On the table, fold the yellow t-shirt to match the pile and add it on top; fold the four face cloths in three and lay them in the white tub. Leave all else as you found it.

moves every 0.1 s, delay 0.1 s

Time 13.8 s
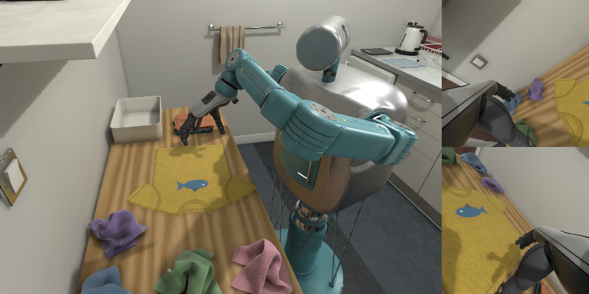C534 R484659526500600500408500460096t515488623i521606624m504606625e565620578 L487604421500600500592500540096t515512623i521394624m504394625e542567365

hold
B499496498
B497487493
B495474487
B493461481
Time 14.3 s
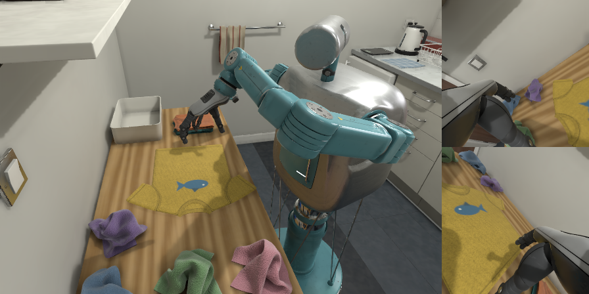C534 R485658531500600500408500462096t515488623i521606624m504606625e565620580 L486604425500600500592500538096t515512623i521394624m504394625e541567368

B490451476
B488444473
B487441471
B488441471
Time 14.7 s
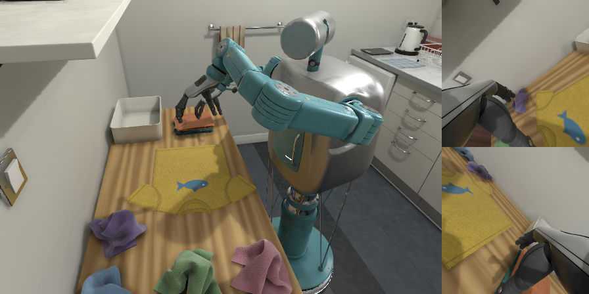C534 R486659562500600500405500469096t515488623i521606624m504606625e570620603 L480604457500600500595500531096t515512623i521394624m504394625e531567393

B488444472
B489449475
B491458479
B494468484
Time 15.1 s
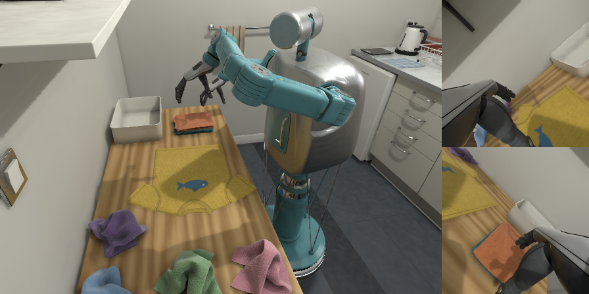C534 R491659596500600500403500477096t515488623i521606624m504606625e578620630 L475604492500600500597500523096t515512623i521394624m504394625e521567424

B496481490
B499493496
hold
hold
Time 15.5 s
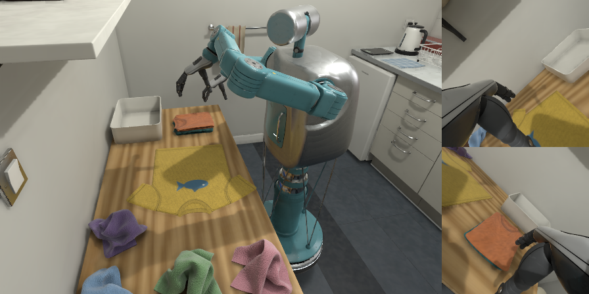C534 R493659606500600500402500479096t515488623i521606624m504606625e582620641 L475604502500600500598500521096t515512623i521394624m504394625e518567437

hold
hold
hold
hold
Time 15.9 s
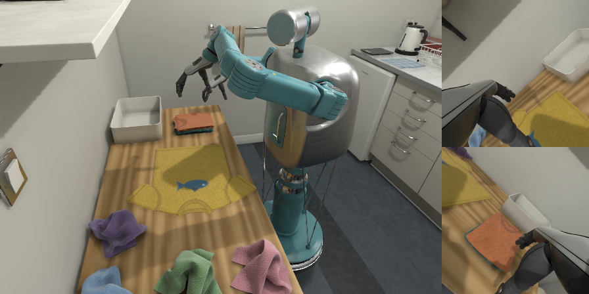C534 R493659605500600500402500479096t515488623i521606624m504606625e581620640 L475604502500600500598500521096t515512623i521394624m504394625e518567436

hold
Re500513495
Re499524490
Re498528487
Re497528486
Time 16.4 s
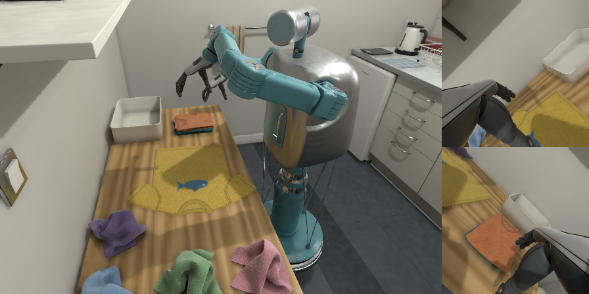C534 R492659605500600500402500479096t515488623i521606624m504606625e581625638 L475604502500600500598500521096t515512623i521394624m504394625e518567436

Re495529485
Re494528484 Lm500501500
R495500493t500506501i500494501m500494500e488520490 L498502493t500494501i500506501m500506500
R488500483t500511501i500489501m500488500e479508499 L496506483t500489501i500511501m500512500
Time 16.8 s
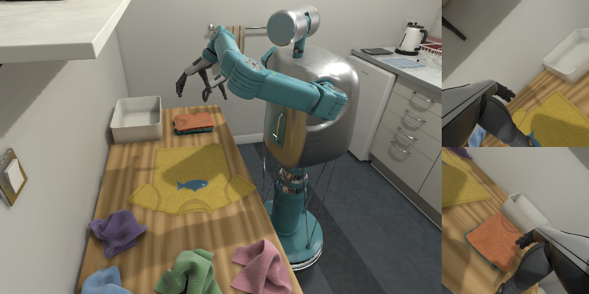C534 R492659605500600500402500479096t515488623i521606624m504606625e580637632 L475604502500600500598500521096t515512623i521394624m504394625e518567436

R481500471t500511501i500488501m500488500 L493512471t500488501i500512501m500512500
R474501461500501500500t500512500i500488500m500488500 L490517461500501500500t500487500i500512500m500512500
R471502457t500512500i500489500m500488500 L489520457t500488500i500511500m500512500
R471502457t500512500i500489500m500488500 L489522457500501500500t500488500i500511500m500512500
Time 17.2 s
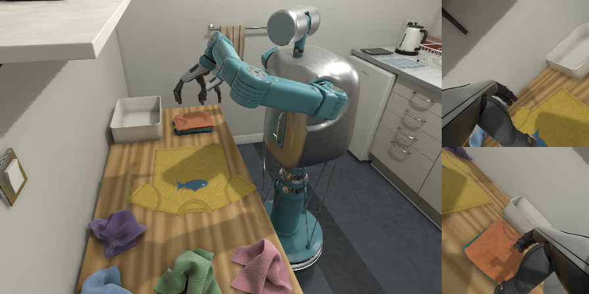C534 R485659594500600500402500480076t515501624i521591626m504593625e566638634 L472609490500600500598500520075t515498625i521409626m504408625e520571426

R473503460500501500500t500512500i500489500m500488500 L490523459500501500500t500488500i500511500m500512500
R474503461t500504500i500498500m500499500e451507485 L490524461500501500500t500496500i500502500m500501500
R474504462499501501500t501517498i500490499m500495499 L491525463t501483498i500511499m500505499
R475505462t500502500i500496500m500496500 L491526465t500499500i500504500m500504500e514514478
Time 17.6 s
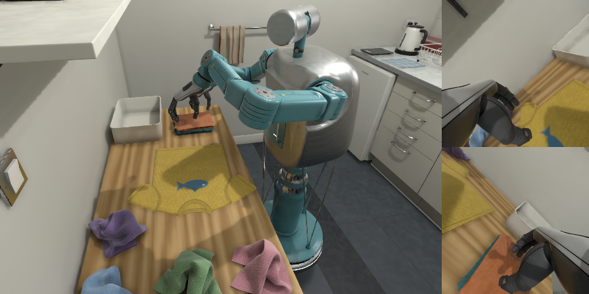C534 R473660577501600501402501481050t515514624i521579626m504580625e543636632 L467619473500600500598500519049t515485624i521421626m504421625e525580412

R476505464t500502500 L491527466500501500500t500499500i500502500m500502500
R477506466499501501500t500508499i500494499m500497500 L491528467t500487497i500509498m500506499
R478507467t500499500i500501500m500499500 L491530469t500501500i500499500m500501500
R479507468500501500500i500502500 L491530472500501500500i500498500
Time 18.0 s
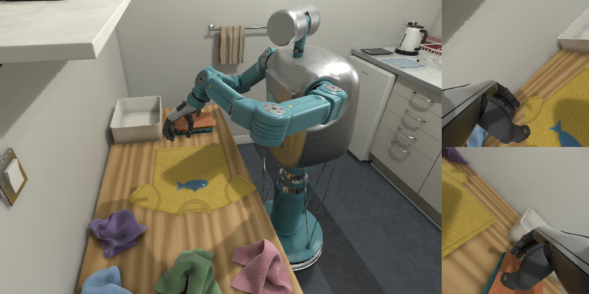C534 R462663561500600500402500482038t515521624i521573625m504576625e528644618 L463630458500600500598500517037t516478624i521427625m504424625e531587403

R480507470 L492530474
R481508472 L492531474
R482508474500501501500 L492533476e509513492
R483508475 L492533479500501501500e507512494
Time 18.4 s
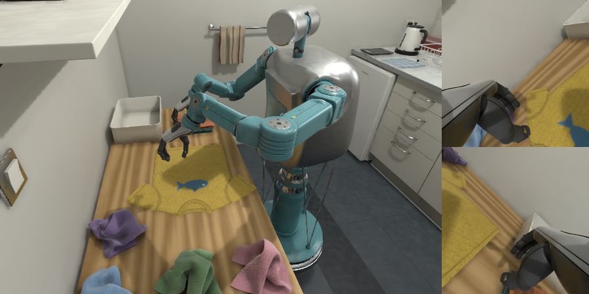C534 R453666548501600500401501483041t515519624i521575625m504575625e518647605 L459644446501600500599499517041t515481624i521425625m504425625e536594398

R484509476 L493533481
R485511477499501500500e494506474 L493534482500501500500
R486514478 L493536484
R487517480 L494538485
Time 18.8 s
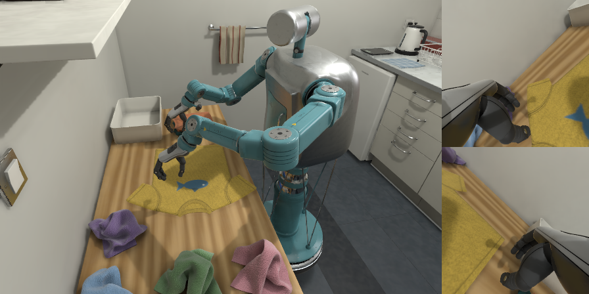C534 R446670538501600500401501485041t515519624i521575625m504575625e514649594 L456658438500600500599500515041t515481624i521425625m504425625e538600396

R488521482500501501500 L494540487500501501500
R489524483 L494542488
R491521486 L495537491500501500500
R494516491 L497528494e497510505
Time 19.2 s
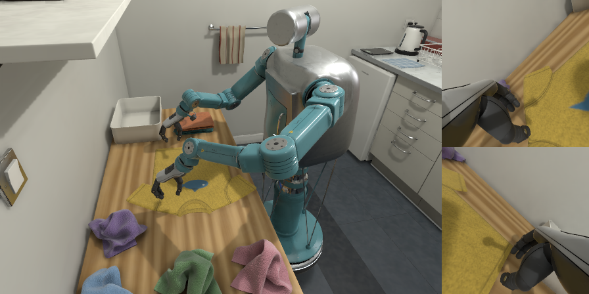C534 R441679530500600500401500486041t515519624i521575625m504575625e512651585 L453675432500600500599500514041t515481624i521425625m504425625e538608398

R497509495 L498516497
hold
hold
hold
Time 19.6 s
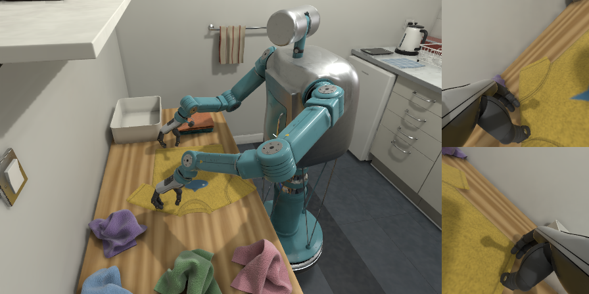C534 R439683527500600500401500486041t515519624i521575625m504575625e512651582 L452684430500600500599500514041t515481624i521425625m504425625e537611399

hold
R500502500 L499502501
R500505499500501500500 L499505503
R500507499 L498507505
R501508499 L498508505
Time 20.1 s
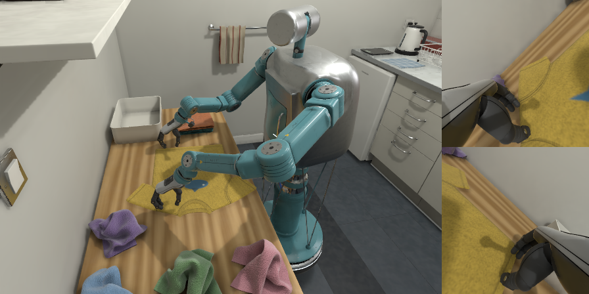C534 R439684527500600500401500487041t515519624i521575625m504575625e513652582 L452684430500600500599500514041t515481624i521425625m504425625e537612400

R501507499 L498507504
R501505499 L499505502499500501500
R500503499
L500500501500500500500
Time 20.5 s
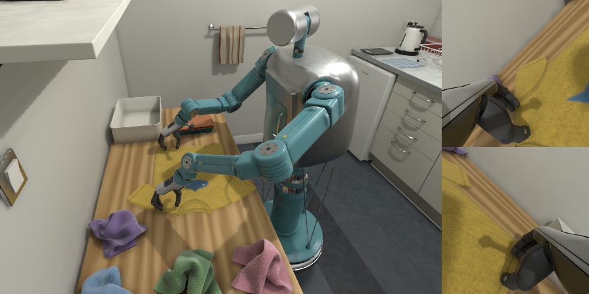C534 R439687526500600500401500487041t515519624i521575625m504575625e513652582 L451687432500600500599500514041t515481624i521425625m504425625e535614401

hold
L500500500
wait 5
R500501500 L500501499
R500502500 L500502499
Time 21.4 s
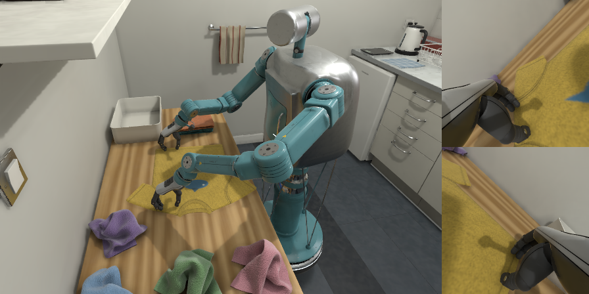C534 R439687526500600500401500487041t515519624i521575625m504575625e514652582 L451687432500600500599500514041t515481624i521425625m504425625e535614401

R500503500 L500503500
R501503500 L500504501
R501503500 L500504500
R500503500 L500503500
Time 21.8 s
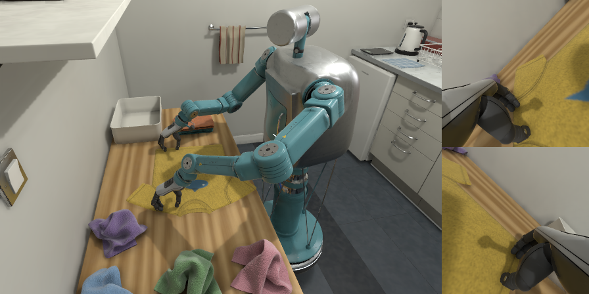C534 R439688526500600500401500487041t515519624i521575625m504575625e514653582 L451689432500600500599500514041t515481624i521425625m504425625e535614402

R500503500 L500504500
R500503500
hold
R500504500
Li500499501
hold
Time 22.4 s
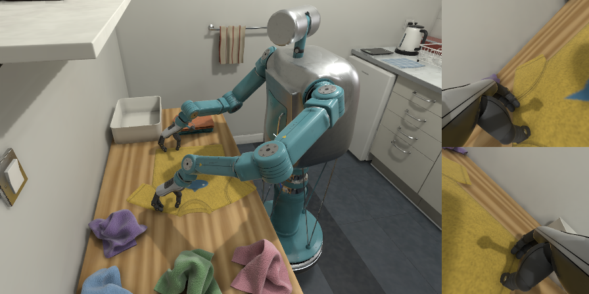C534 R439689526499600500401499487041t515519624i521575625m504575625e514653582 L451689432499600500599501514041t515482624i521426625m504425625e535615402

Lt500500501
Li500498500
Rt500500501
Rt500505500i500495500m500496500 Lt500494500i500506500m500505500
Li500505500
Rt500505500i500495500m500495500 Lt500493499i500506500m500505500
R500503500t500505500i500495500m500496500 Lt500494499i500506499m500505500
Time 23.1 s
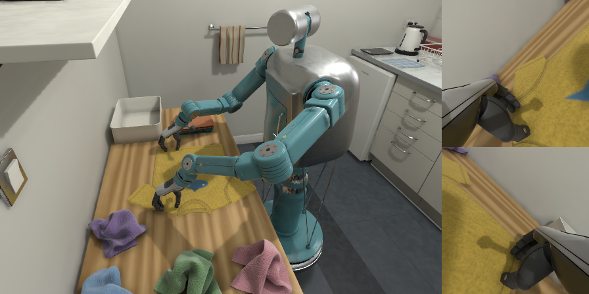C534 R440689526500600500401500487037t515520624i521572625m504572625e514653582 L451689432500600500599500514035t515479625i521429626m504428625e535615402

Ri500495500m500496500 Lt500494500i500506500m500505500
Rt500505500i500495500m500496500 Li500505500m500505500
Rt500505500i500495500m500496501 Lt500496500i500504500m500505500
Rt500506500i500495500m500496501 Lt501494500i500506500m500505500
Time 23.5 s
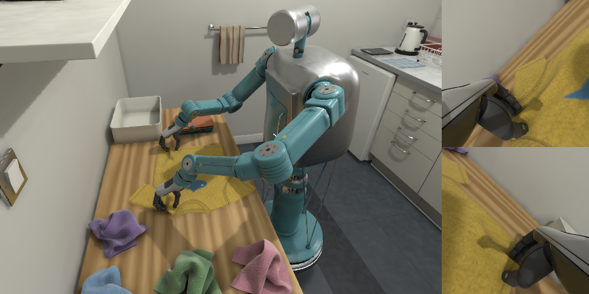C534 R440689526500600500401500487028t515524625i521566625m504567625e514653582 L451689432499600500599501514025t514474625i521435626m504434625e535615402

R499504501t500506500i500495500m500495500 Lt501494500m500505500
Rt500506500i500494500m500495500 Lt501494500i500505500m500505500
Rt500506500i500494500m500495500 Lt500493500i500506500m500505500
R500504500t500507500i500494500m500495500 L500503499t500493499i500506500m500505500
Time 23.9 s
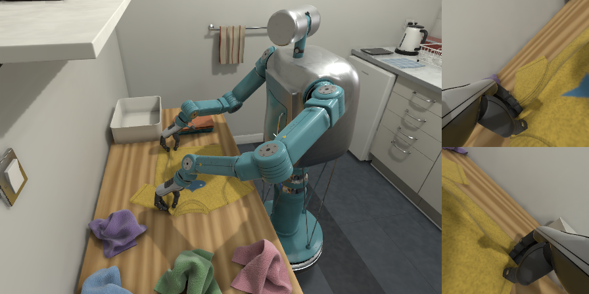C534 R439689526500600500401500487017t515529625i521560626m504561625e514653582 L451689432499600500599501514014t515470625i521440626m504440625e535615402

Rt500507500i500494500m500495500 Lt500493499i500506500m500505500
Rt500508499i500493499m500495500 L500504500t500493499i500507499m500505500
R500503501t500508499i500493499m500495500 L501504500i500507499m500505500
Rt500508499i500493499m500495500 Lt500494499i500507498m500506499
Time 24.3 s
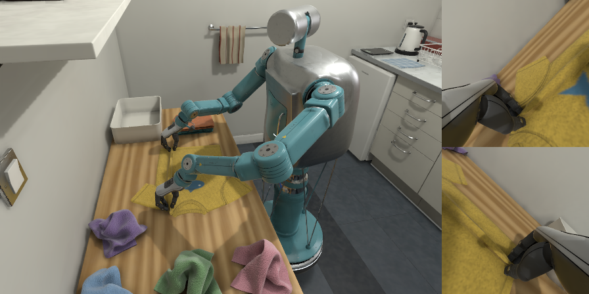C534 R439689526500600500401500487005t515534625i521554626m504555625e514653581 L451689432499600500599501514003t515464625i521446626m504446626e535615402

Rt500502499m500495499 Lt500499499i500502499m500507499
R500504501t500502499m500494499 Lt501490497i499508497m500504498
Rt501512496i499493497m500497498 Lt503474490i498518492m501508495
Rt503528490i498484493m500493496 Lt505461480i497527486m501512492
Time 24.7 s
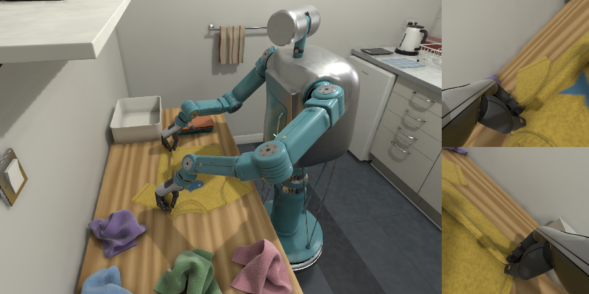C534 R439689526500600500401500487001t515534625i522550626m504551626e514653582 L451689432499600500599501514001t515465625i521448626m504449626e535615402

Rt505541480i497475487m501489493 Lt506458477i497529484m501514492
Rt506545476i497472485m501488493
R500504501i498472484
hold
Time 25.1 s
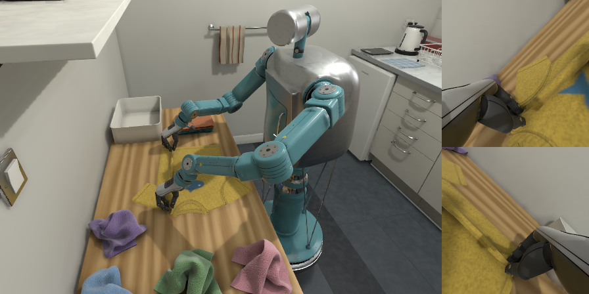C534 R439689526500600500401500487000t515536625i521550625m504550625e514653582 L451689432499600500599501514000t515463625i521449626m504449626e535615402

hold
hold
L500505499
hold
L501504500
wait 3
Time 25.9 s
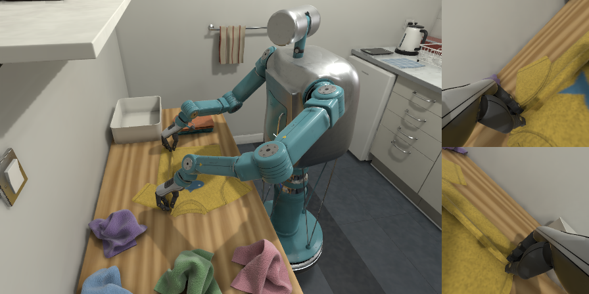C534 R440689526500600500401500487000t515537625i521551626m506550625e514653582 L451689432499600500599501514000t515463625i521449626m503449626e535615402

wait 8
R500499500 L500499499
R499493500 L500494499
R499486500 L499486499
R499480500 L499480500
R499478500500499501500 L499478500
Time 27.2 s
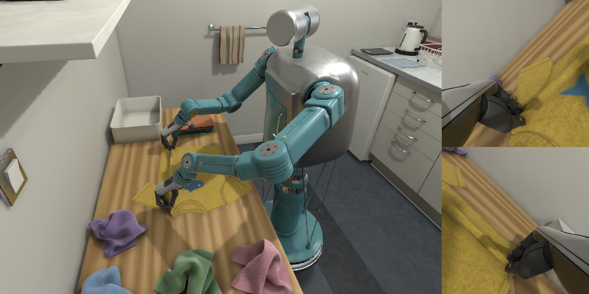C534 R439686526500600500401500487000t515537625i522551626m506550625e513652582 L451686432500600500599500514000t515463625i521449626m503449626e536613401

R498478500 L498478500500500501500
R497479500500500502500 L498479500500500502500
R496479501500500503500 L498479500500499503500
R495479501499499504500 L497480500500499504500
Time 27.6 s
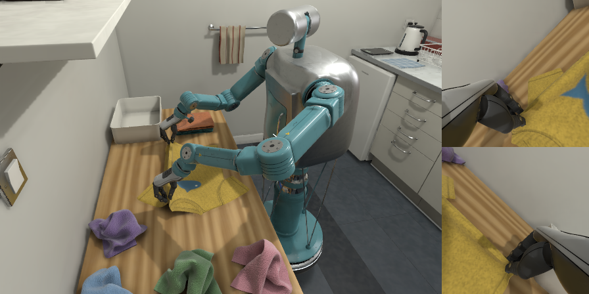C534 R439677526498600500401498486000t515537625i522551626m506550625e511650582 L450676432498600500599502514000t515463625i521449626m503449626e536609399

R495480500499499504500 L496479500499500504500e501490497
R494480500500500504500 L496479500499500503500e500489498
R493480500500500504500 L496480500500499503500e500491498
R492480500499499503500 L495480501500499504500
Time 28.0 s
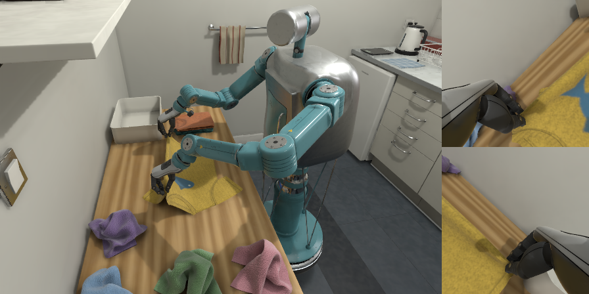C534 R436667526492600499401492485000t515537625i522551626m506550625e509648582 L449667432493600499599507514000t515463625i521448626m503449626e537606398

R492481501499499503500 L494481501499500504500
R492484501500500503500 L495484501499500503500
R495490500500500502500 L497490500
R497495500 L498496500500500501500
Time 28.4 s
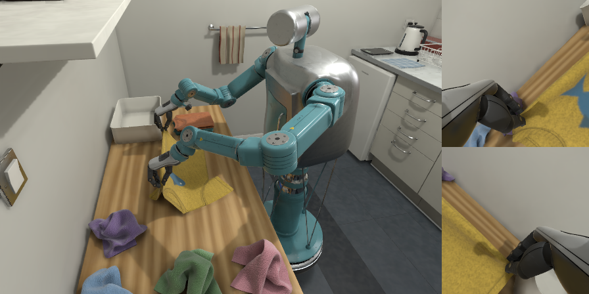C534 R433659526487599498402487485000t515537625i522551626m506550625e506645582 L446659433487599498598513515000t515463625i521448626m503449626e537603397

R499498500 L499499500
hold
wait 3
R500501499
hold
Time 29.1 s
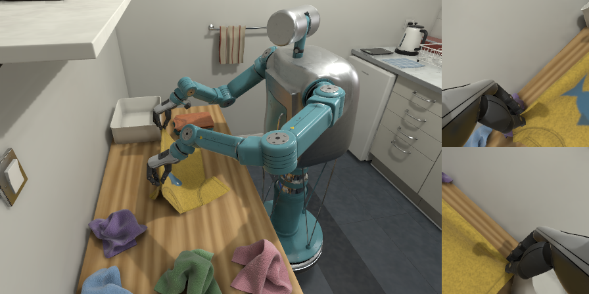C534 R432658526487599498402487485000t515538625i522551626m506550625e505645581 L446658433487599498598514515000t515463625i521448626m503449626e537603397

hold
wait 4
R497494500500500502500 L497494500500500501500
R494487500500500503500 L494487500500499503500
R490480499499500504500 L492480499499499504500
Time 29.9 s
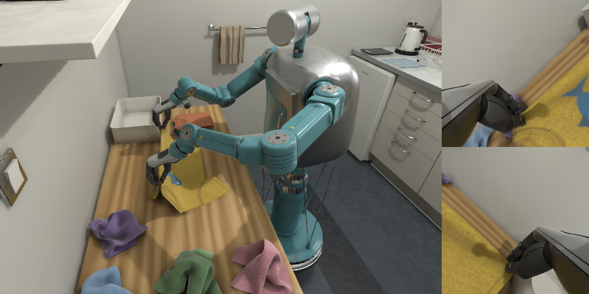C534 R431657526485599498402485485000t515538625i522551626m506550625e505644581 L445657433486599498598515515000t515463625i521448626m503449626e537603397

R487477499499499505500 L490476499499499505500
R486475499499499506500 L488475499499499506500
R485474499499499506500 L487475499499499506500e497490502
R485474498499499506500 L487474499499500506500
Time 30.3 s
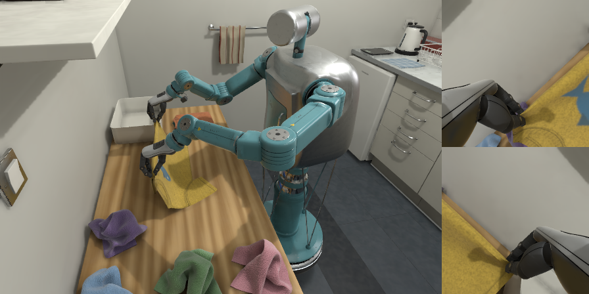C534 R425647526478597497404478484000t515538625i522551626m506550625e502641580 L440647432478597496596522516000t515463625i521448626m503449626e536600398

R485475498499500506500 L487475499499500505500
R485476498498500506500 L487476499499499505500
R484475499498499506500 L487476498499499506500
R484475499499499506500 L487475498499499506500
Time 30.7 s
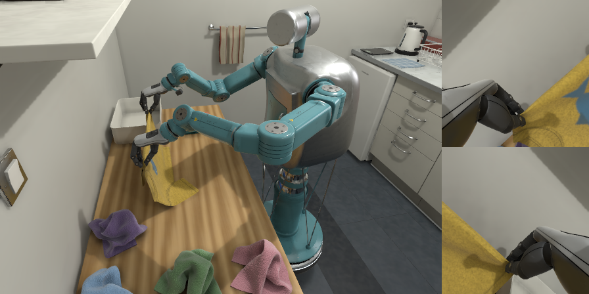C534 R418636525470595494406469484000t515538625i522551626m506550625e498636578 L434636432471595495594530517000t515463625i521448626m503449626e534596399

R485476498499499506500e491485498 L486475499499499506500
R484477498499499505500 L486476499499499506500i496529484
R483476499499500506500 L486477498498499506500
R484476498499500506500 L485477498499500505500
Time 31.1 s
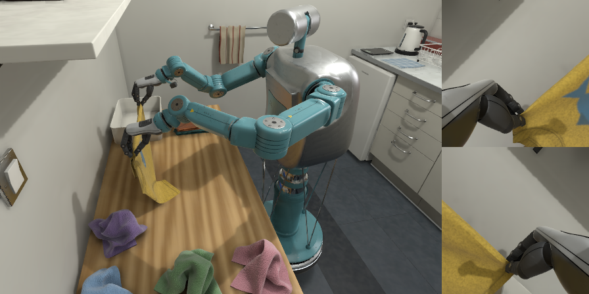C534 R411625524462592493409462483000t515538625i522551626m506550625e494629577 L428625431462592493591538518000t515463625i522448626m503449626e532594401

R484476498499499505500 L485477498499500505500e492490508
R483477498499499505500 L485476498499499505500e493489508
R483477498499500505500 L485476498499499505500
R482477498499500505500 L484477498499500505500
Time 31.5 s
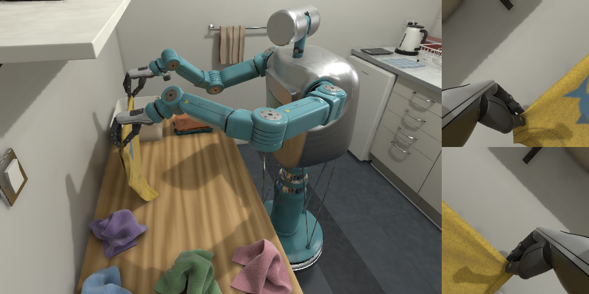C534 R403615523456589491413455483000t515538625i522551626m506550625e491623574 L421615430456589491588545518000t515463625i522448626m503449626e529590404

R482477497499499505500 L483478498499500505500
R482478497499499505500 L483478497499499505500
R482478498499500505500 L483478497499499506500
R481477498499500506500 L483478498499500506500
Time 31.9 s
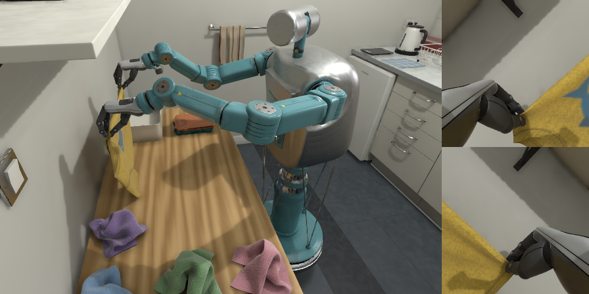C534 R395605522450586490416449483000t515538625i522551626m506550625e488616570 L414605429450586490584551518000t515463625i522448626m503449626e526587409

R482478497499500506500 L483479498499500505500
R485483498499500504500 L487483498499499504500
R490489499499500503500 L491488498499499503500
R495494499 L495494499
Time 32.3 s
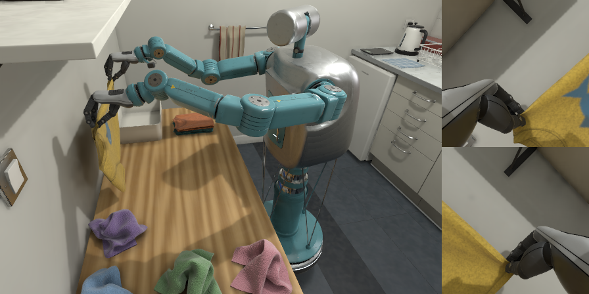C534 R388597521444582489419443483000t515538625i522551626m506550625e487608566 L407597428445582488581557517000t515463625i522448626m503449626e522585415

hold
L500500500
hold
hold
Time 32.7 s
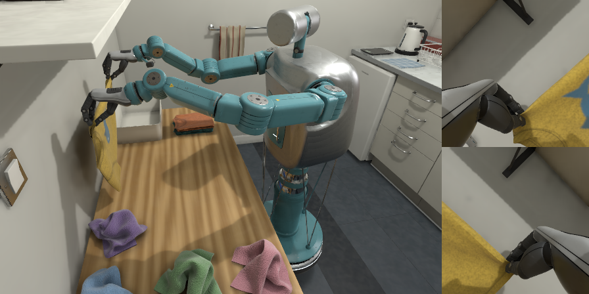C534 R387596521443582488420442484000t515538625i522551626m506550625e487606566 L406596428444582488580557517000t515463625i522448626m503449626e521584416

hold
hold
hold
hold
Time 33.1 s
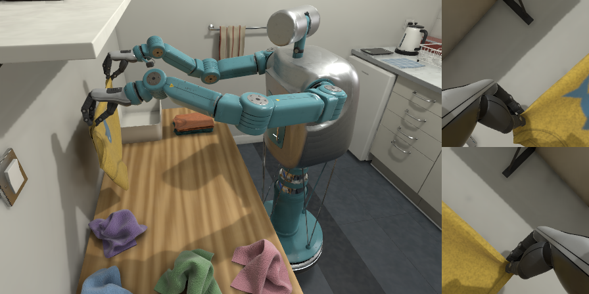C534 R387596521443582488420442484000t515538625i522551626m506550625e487606566 L406596428444582488580557517000t515463625i522448626m503449626e521584416

hold
hold
hold
hold
